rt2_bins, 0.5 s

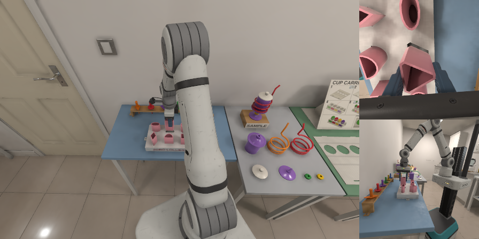R 552 -82 110, 0 0 -100, 90 -43 0, 44. Base. Head -25 48. Camera -4 117 768, 61 -28 -74, -42 -91 0

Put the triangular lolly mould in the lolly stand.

0 127 128 116 128 128 126 175 128 128 128 128 128
